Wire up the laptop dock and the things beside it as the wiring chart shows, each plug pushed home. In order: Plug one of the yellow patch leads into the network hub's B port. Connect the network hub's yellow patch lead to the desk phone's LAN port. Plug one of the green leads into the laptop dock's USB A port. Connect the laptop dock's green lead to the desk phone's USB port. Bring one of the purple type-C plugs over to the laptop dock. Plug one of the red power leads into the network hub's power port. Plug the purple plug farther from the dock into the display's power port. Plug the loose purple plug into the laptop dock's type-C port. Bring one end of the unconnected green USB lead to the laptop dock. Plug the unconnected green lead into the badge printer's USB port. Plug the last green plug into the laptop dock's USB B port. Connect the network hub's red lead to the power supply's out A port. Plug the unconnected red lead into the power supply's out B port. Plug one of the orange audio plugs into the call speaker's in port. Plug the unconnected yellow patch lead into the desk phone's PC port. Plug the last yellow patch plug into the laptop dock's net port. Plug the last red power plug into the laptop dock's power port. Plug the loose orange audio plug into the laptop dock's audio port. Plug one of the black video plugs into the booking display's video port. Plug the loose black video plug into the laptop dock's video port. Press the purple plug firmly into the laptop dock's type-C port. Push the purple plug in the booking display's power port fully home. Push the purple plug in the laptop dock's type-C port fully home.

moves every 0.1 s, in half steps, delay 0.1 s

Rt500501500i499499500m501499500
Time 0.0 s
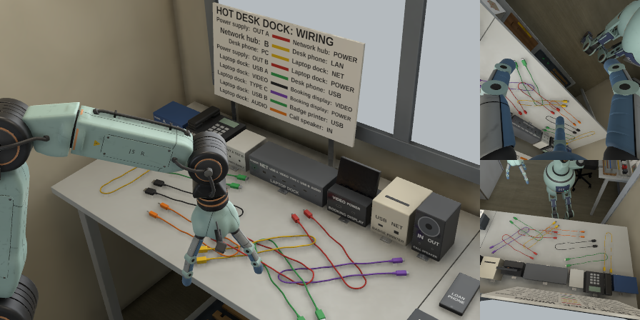C535 R475719474500600500406500535142t500418647i571541647m429541647e392633467

Rt500505500i493496501m507496501
Rt500524506i477487506m523487506
Rt500540507i473485505m527485505
Rt500540504i473485503m527485503
Rt500544495i473485499m527485499
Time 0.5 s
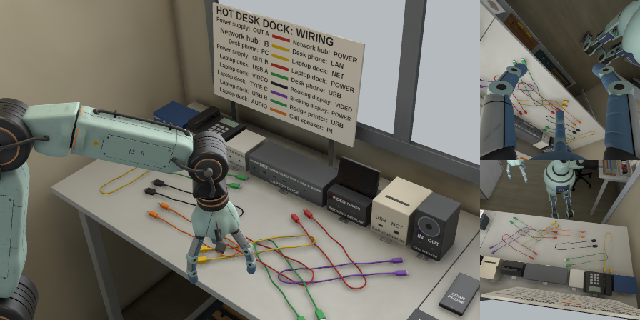C535 R475719474500600500406500535103t500442652i552530652m448530652e392633467

Rt500544484i477486496m523486496
Rt500542477i482490495m518490495
Rt500536469i490494496m510494496
Rt500528469
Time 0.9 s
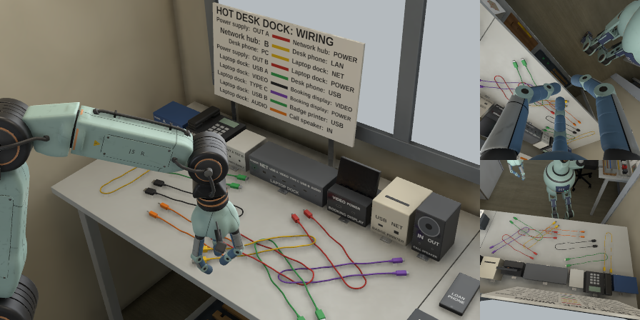C535 R475719474500600500406500535019t500499639i523513649m477513649e392633467

Rt500518477
Rt500508486
Rt500502492
hold
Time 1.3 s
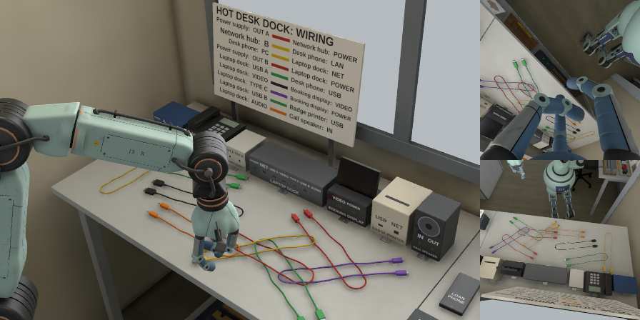C535 R475719474500600500406500535031t500528607i518511647m482511647e392633467

Rt500500497 B503502498
Rt500500497 B510506492
B519512484
B529518476
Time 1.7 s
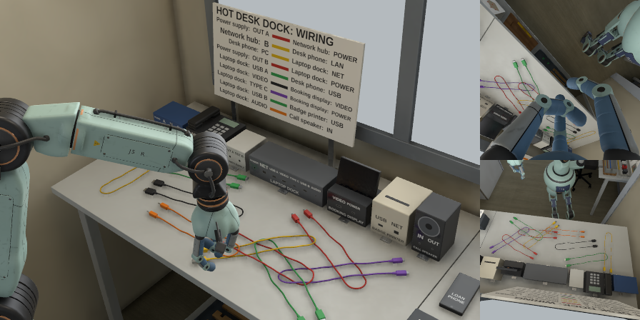C535 R475719474500600501407499536031t500528601i518511647m482511647e391633469

B537524469
Rt500500501 B544528463
B549530460
Rt500500502 B552531457
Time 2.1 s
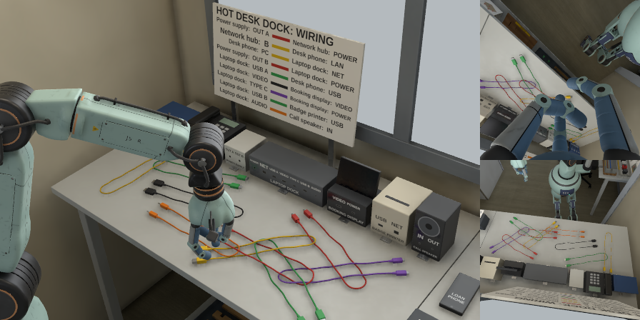C535 R472719483500600501411499545031t500528600i518511647m482511647e389633485

B553532456
B552532456
B549530459
B545527463
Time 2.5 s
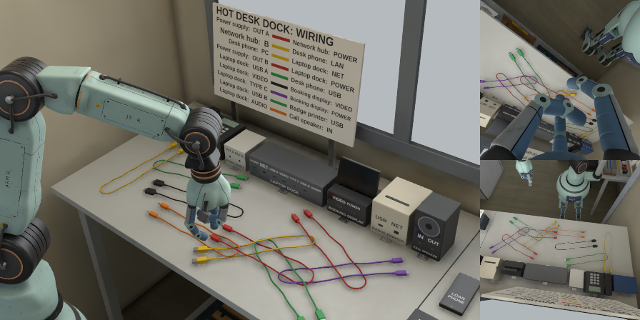C535 R470719497500600500417500556031t500529602i518511647m482511647e388633509

B538523469
B530519475
B522514481
B513508489
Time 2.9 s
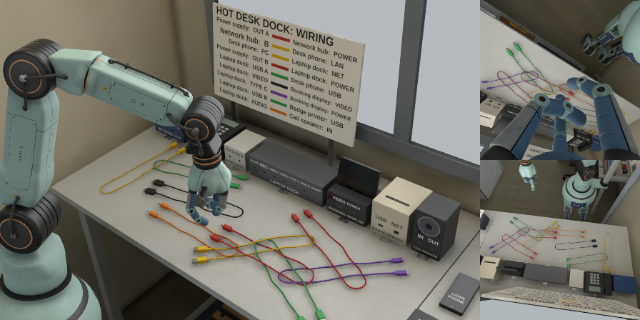C535 R470719508500600500423500564031t500529602i518511647m482511647e389633528

hold
hold
hold
hold
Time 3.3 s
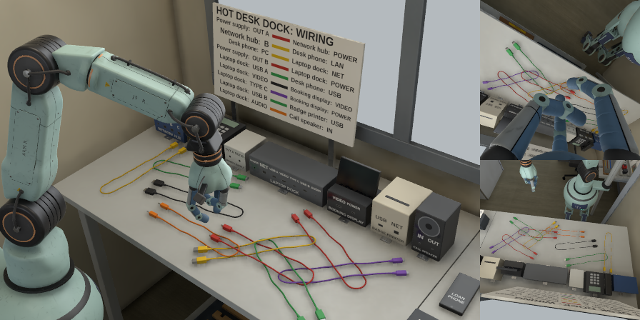C535 R470719509500600500424500566031t500528602i518511647m482511647e390633531

hold
hold
hold
hold
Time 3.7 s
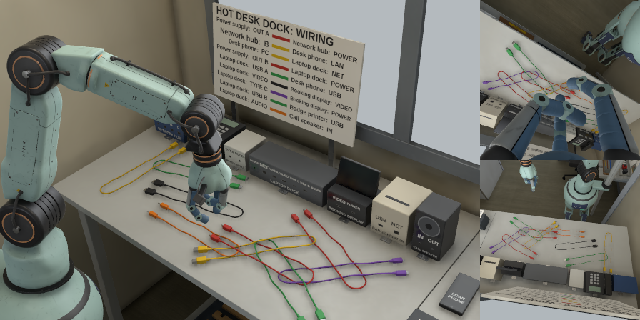C535 R470719509500600500424500566031t500529602i518511647m482511647e390633531

hold
hold
R500504500
R500514500e500514500
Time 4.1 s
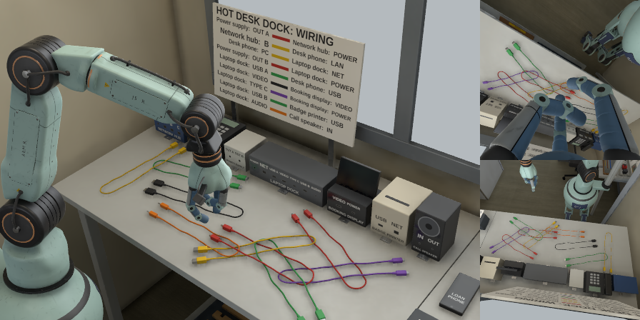C535 R470719509500600500424500566031t500528602i518511647m482511647e390633531

R500528500e501528502
R499538498e501538502
R500544500e502540503
R501550502e504540502
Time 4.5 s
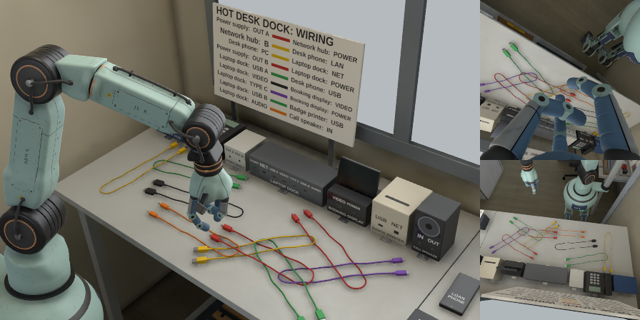C535 R470726509500600500424500566031t500529602i518511647m482511647e390638531

R501548502e504540502
R500540500e502540503
R500540500e501542506
R500542500e501542506
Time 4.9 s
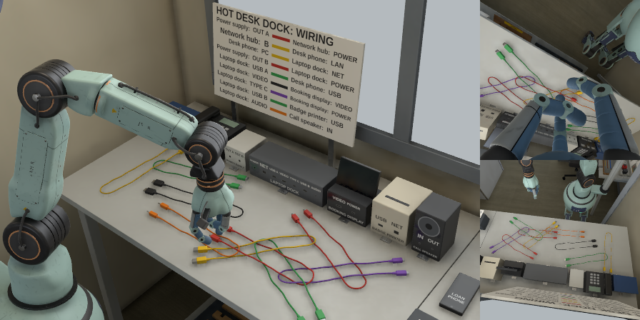C535 R470736509500600500425500566031t500528602i518511647m482511647e391647532

R501542502e504542507
R501538502e502542508
R500538500e503544510
R500542500e503546510
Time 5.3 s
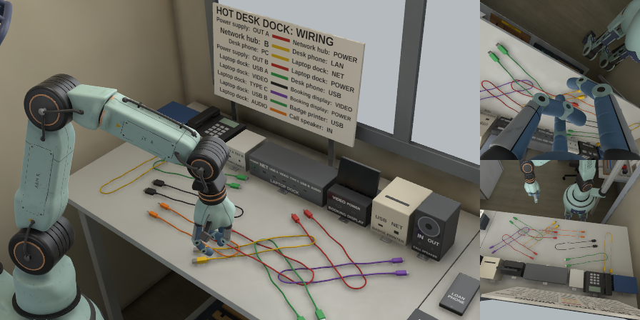C535 R471745509500600500425500566031t500528602i518511647m482511647e391657534

R500542500e504546511
R500540500e504546511
R500540500e504544511
R500540500e504544511
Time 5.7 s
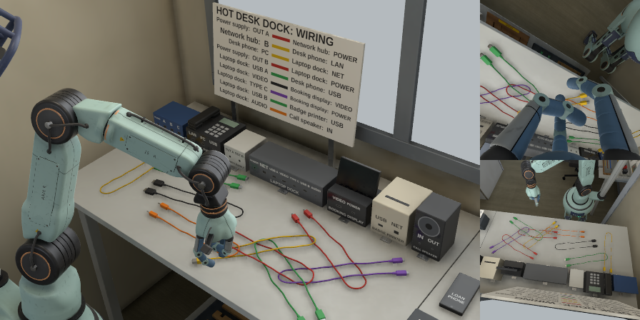C535 R471755509500600500424500566031t500529602i518511647m482511647e392667536

R500536500e503542512
R499530498e500542512
R498518497e499532510
R499508498
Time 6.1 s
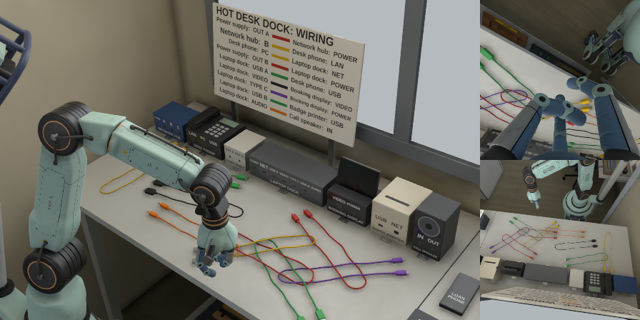C535 R470762509500600501425500566031t500528602i518511647m482511647e392676539

hold
R500502500
hold
hold
R495500519
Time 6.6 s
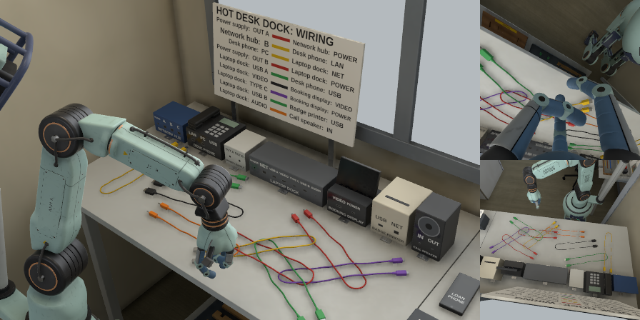C535 R470762509500600500424500566031t500529602i518511647m482511647e392678539

R489500541
R481500571500506500500
R475500596501514502500
R470502612504520502500
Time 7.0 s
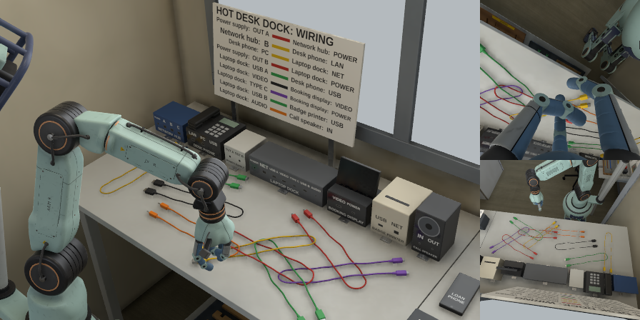C535 R468762518500600500426500567031t500528602i518511647m482511647e388677542

R469502618504524502500
R467500619504528502500
R469500618506530503500
R469502618506534503500
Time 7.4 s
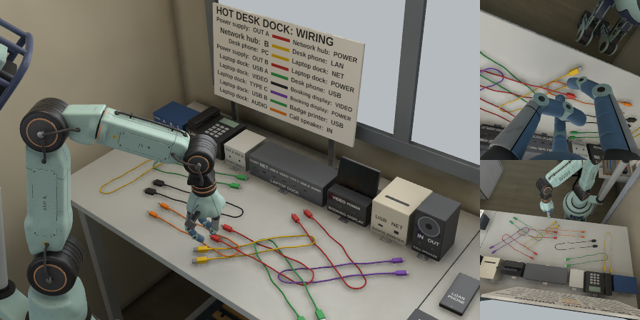C535 R461763543499600501439498579031t500528602i518511647m482511647e379676543

R468502616506536503500
R468502616508538502500
R470502615508540502500
R470502615508540502500
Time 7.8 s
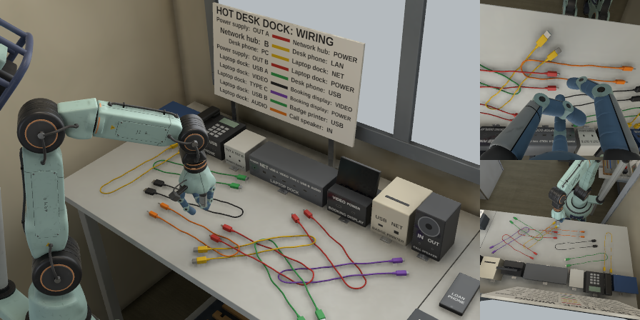C535 R455763569498600505462495592031t500529602i518511647m482511647e376675541

R468502616510542501500
R469502613510542501500
R469504613510542501500
R469506618510544501500
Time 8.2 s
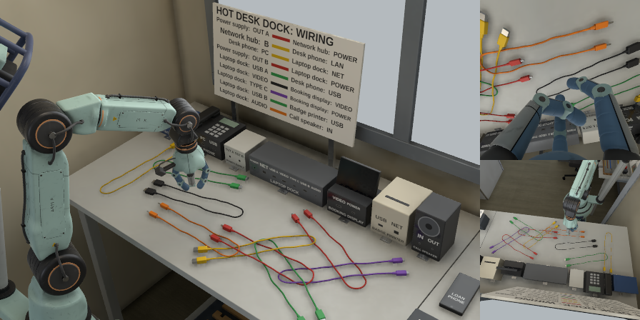C535 R448763593500600510492490599031t500528602i518511647m482511647e379676541

R468506616510542501500
R468506616509542499500
R470508615507540500500
R470508615507538500500
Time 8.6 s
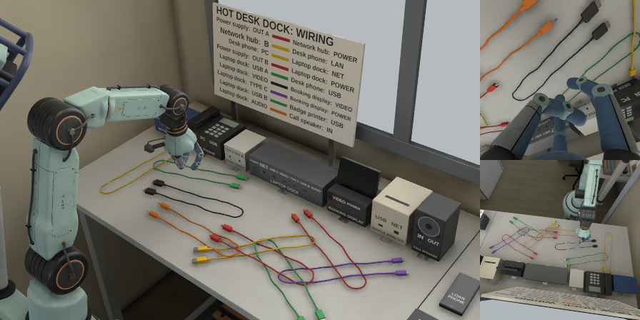C535 R441765619504599514524486596031t500529602i518511647m482511647e385678547

R467510619509538499500
R466512617508534498500
R468512616506532499500
R469514618506530499500
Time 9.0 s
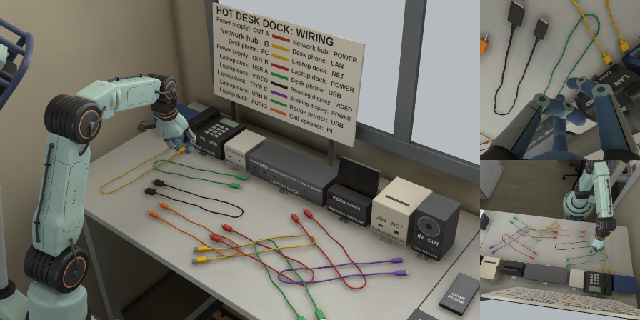C535 R435767644510598516549482585031t500528602i518511647m482511647e390683560

R469518618505526497500
R469522618505520497500
R468528616503516498500
R472534602
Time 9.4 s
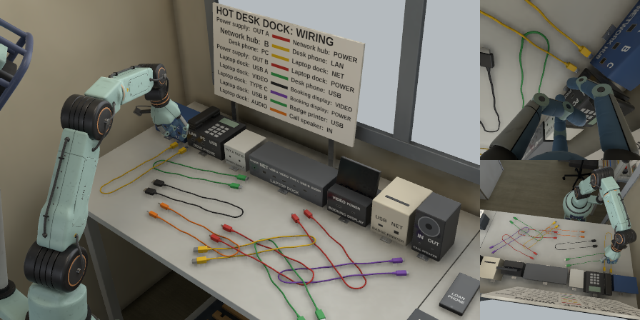C535 R428770670514598516564479573031t500529602i518511647m482511647e392694579

R477536583
R487530554
R494526529
R497514511
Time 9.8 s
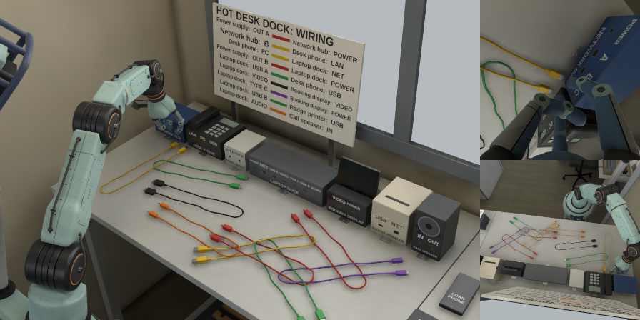C535 R423777688515598515567479571031t500528602i518511647m482511647e391708595

hold
hold
hold
R499504491502504499500
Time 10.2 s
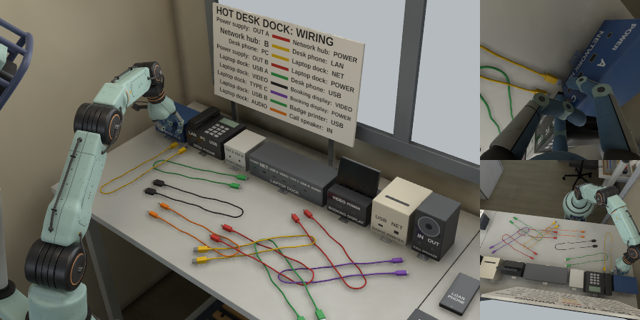C535 R423779689515598516567478571031t500528602i518511647m482511647e391709596

R499508482503508501500
R498506480
R499506482500504500500
hold
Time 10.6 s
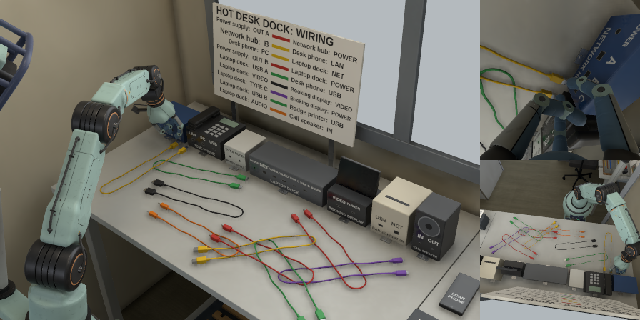C535 R423780686516597516570477568031t500529602i518511647m482511647e391706593

hold
hold
R499502498
R499506498
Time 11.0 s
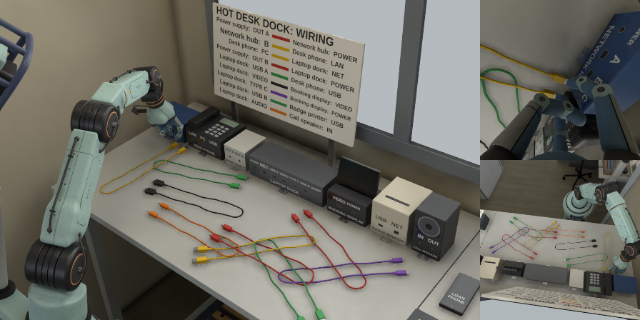C535 R422780685516597516570477567031t500528602i518511647m482511647e391705592

R499508498
R499510498
R498510497
R498510497498502501500
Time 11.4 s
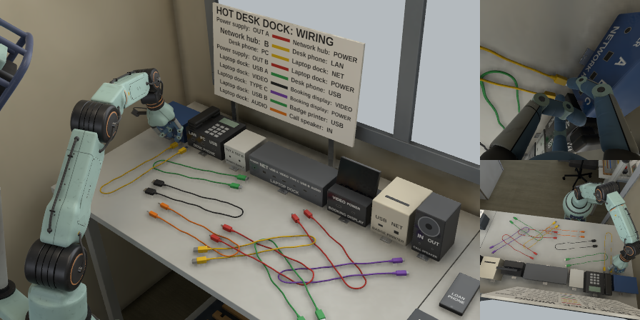C535 R422782685516597516570477567031t500529602i518511647m482511647e391705592

R498510497
R498510497
R500510496
R501510497
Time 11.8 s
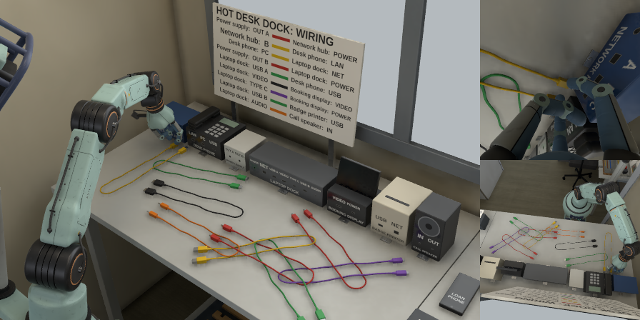C535 R422785684516598515571478567031t500528602i518511647m482511647e391705592

R499510498
R499510498
R499510498
R500512500
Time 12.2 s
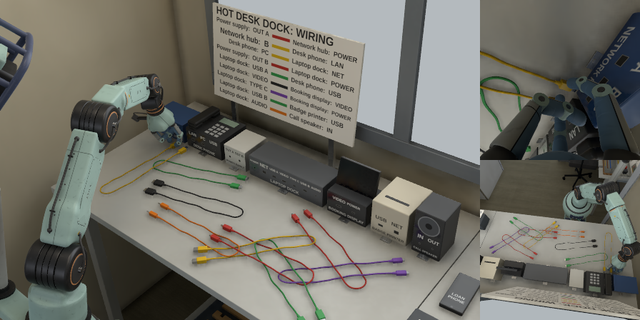C535 R422787683516598515571478567031t500529602i518511647m482511647e391705592

R500512500
R500510500
R500510500
R500510500
